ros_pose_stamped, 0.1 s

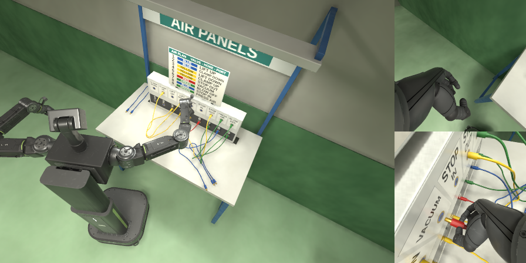R 632 -475 1000, 67 33 -66, -28 -71 -64, 2, tips 13 28 90, 15 49 91, 5 38 53, -8 35 48, -18 34 44. L 393 374 1046, 10 -62 -78, -65 -64 42, 14, tips 14 -21 90, 14 -58 91, 5 -37 62, -8 -34 56, -18 -33 50. Base. Camera -429 -528 2212, 58 -2 -81, 10 -99 10
right_pose: {position: {x: 0.6320, y: -0.4750, z: 1.0002}, orientation: {x: -0.874, y: 0.259, z: -0.303, w: 0.278}}
right_gripper: {position: 0.0021}
right_thumb: {thumb_x: 0.0131, thumb_y: 0.0285, thumb_z: 0.0898}
right_index: {index_x: 0.0154, index_y: 0.0487, index_z: 0.0911}
right_middle: {middle_x: 0.0054, middle_y: 0.0375, middle_z: 0.0529}
right_ring: {ring_x: -0.0082, ring_y: 0.0345, ring_z: 0.0475}
right_little: {little_x: -0.0181, little_y: 0.0344, little_z: 0.0436}
left_pose: {position: {x: 0.3925, y: 0.3740, z: 1.0458}, orientation: {x: 0.891, y: -0.312, z: 0.156, w: 0.290}}
left_gripper: {position: 0.0138}
left_thumb: {thumb_x: 0.0138, thumb_y: -0.0210, thumb_z: 0.0902}
left_index: {index_x: 0.0141, index_y: -0.0580, index_z: 0.0912}
left_middle: {middle_x: 0.0053, middle_y: -0.0367, middle_z: 0.0622}
left_ring: {ring_x: -0.0083, ring_y: -0.0338, ring_z: 0.0557}
left_little: {little_x: -0.0183, little_y: -0.0333, little_z: 0.0497}
base: {forward: 0.0000, left: 0.0000, turn_left: 0.000}

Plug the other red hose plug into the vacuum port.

right_pose: {position: {x: 0.6387, y: -0.4760, z: 0.9984}, orientation: {x: -0.874, y: 0.259, z: -0.303, w: 0.277}}
right_gripper: {position: 0.0000}
right_thumb: {thumb_x: 0.0175, thumb_y: 0.0481, thumb_z: 0.0770}
right_index: {index_x: 0.0197, index_y: 0.0285, index_z: 0.0762}
right_ring: {ring_x: -0.0083, ring_y: 0.0346, ring_z: 0.0472}
right_little: {little_x: -0.0178, little_y: 0.0345, little_z: 0.0436}
left_pose: {position: {x: 0.3923, y: 0.3740, z: 1.0459}, orientation: {x: 0.891, y: -0.312, z: 0.157, w: 0.291}}
left_gripper: {position: 0.0140}
left_thumb: {thumb_x: 0.0139, thumb_y: -0.0203, thumb_z: 0.0908}
left_index: {index_x: 0.0143, index_y: -0.0586, index_z: 0.0915}
left_middle: {middle_x: 0.0051, middle_y: -0.0367, middle_z: 0.0619}
left_ring: {ring_x: -0.0084, ring_y: -0.0343, ring_z: 0.0555}
left_little: {little_x: -0.0182, little_y: -0.0333, little_z: 0.0497}
base: {forward: 0.0002, left: -0.0001, turn_left: 0.000}
